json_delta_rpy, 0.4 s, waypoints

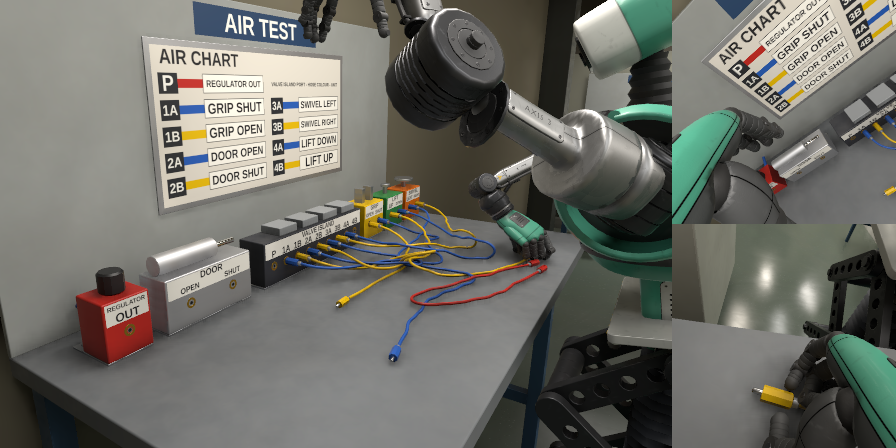R 279 -313 -3, -11 -35 -93, -95 31 -1, 13, tips 17 27 107, 17 66 108, 7 43 74, -10 41 66, -21 39 60. L 470 239 487, 0 0 -100, -100 0 0, 96, tips 15 12 123, 21 -106 124, 4 -106 125, -13 -107 122, -28 -104 102. Base. Camera 35 917 404, 54 -80 -27, -83 -56 0

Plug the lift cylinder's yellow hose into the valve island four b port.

{"right": {"position": {"x": -1.5, "y": -2.7, "z": -1.1}, "rotation": {"roll": -0.1, "pitch": 0.0, "yaw": 0.0}, "thumb": {"thumb_x": 0.0, "thumb_y": -0.8, "thumb_z": 0.1}, "index": {"index_x": -0.2, "index_y": 0.3, "index_z": -0.1}, "middle": {"middle_x": 0.1, "middle_y": 0.0, "middle_z": 0.0}, "ring": {"ring_x": 0.0, "ring_y": 0.0, "ring_z": -0.3}, "little": {"little_x": 0.4, "little_y": 0.0, "little_z": -0.3}}, "left": {"position": {"x": 0.3, "y": 0.4, "z": -0.2}}, "base": {"forward": 0.1, "left": 0.0, "turn_left": 0.0}}
